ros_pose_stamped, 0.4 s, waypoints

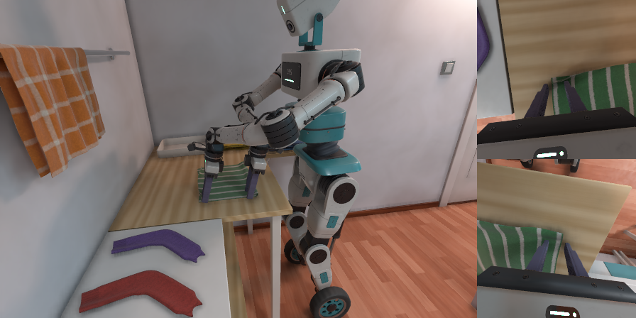R 359 135 800, 22 -6 -97, 6 100 -5, 41. L 536 119 801, 27 -4 -96, -5 -100 3, 41. Base. Camera 518 985 1322, -13 -91 -40, -98 17 -6
right_pose: {position: {x: 0.3589, y: 0.1354, z: 0.7999}, orientation: {x: 0.025, y: 0.993, z: -0.027, w: 0.113}}
right_gripper: {position: 0.0413}
left_pose: {position: {x: 0.5355, y: 0.1192, z: 0.8006}, orientation: {x: 0.990, y: -0.022, z: 0.138, w: 0.019}}
left_gripper: {position: 0.0413}
base: {forward: 0.0000, left: 0.0000, turn_left: 0.000}

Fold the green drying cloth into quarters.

right_pose: {position: {x: 0.3589, y: 0.1354, z: 0.7939}, orientation: {x: 0.025, y: 0.993, z: -0.026, w: 0.113}}
left_pose: {position: {x: 0.5355, y: 0.1192, z: 0.7946}, orientation: {x: 0.990, y: -0.022, z: 0.139, w: 0.019}}
